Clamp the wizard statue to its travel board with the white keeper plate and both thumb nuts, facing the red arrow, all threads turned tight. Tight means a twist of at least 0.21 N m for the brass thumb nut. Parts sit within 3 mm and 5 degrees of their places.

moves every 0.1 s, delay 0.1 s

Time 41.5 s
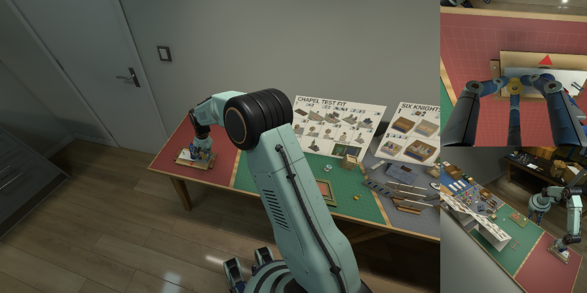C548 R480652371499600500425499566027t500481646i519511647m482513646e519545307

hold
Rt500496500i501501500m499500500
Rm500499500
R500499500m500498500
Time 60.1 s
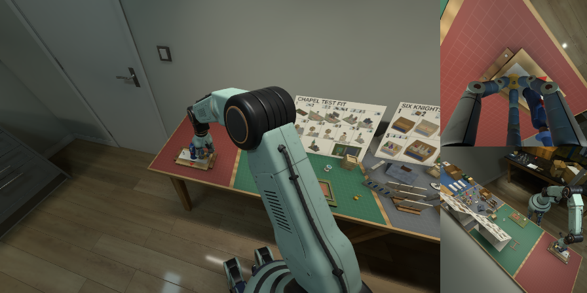C548 R480648371500600500400500494018t500483647i515509647m485509647e519544305

R500506500500494500500
R500506500500535500500
R501505499500555500500m499499500
R501505499500560500500
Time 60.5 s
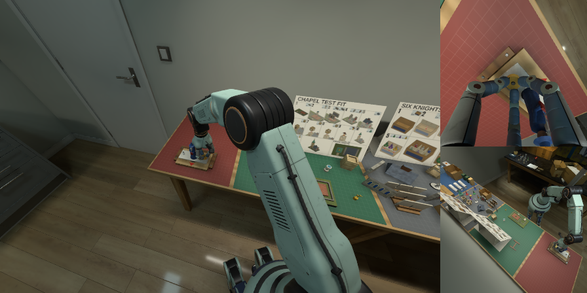C548 R480649371500600500400500505017t500483647i515509647m487509646e519544306

R500503499499559499500
R500501499499552499500m498498501
R500498499499511500500
R501496499500467501500
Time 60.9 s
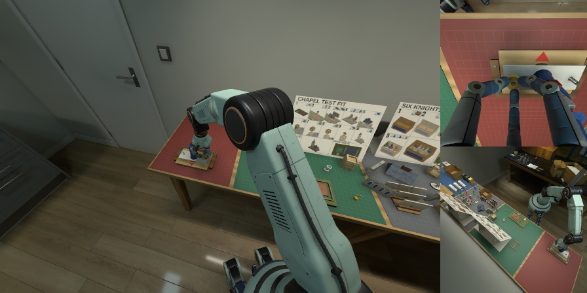C548 R480649371500600500430500571018t500484646i515509647m486509646e519544306

R501496500500446501500m500498500
R500499500500442500500m501500500
R499502500500440500500
R499504500500449500500
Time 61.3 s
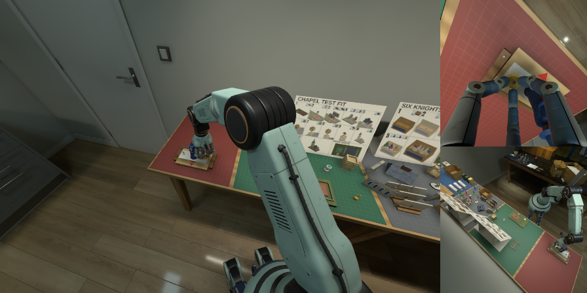C548 R480648371500600500400500499018t500483647i515509647m485508647e519544306

R500506500500492500500
R500506500500535500500
R501505500500555499500
R501505499499560499500
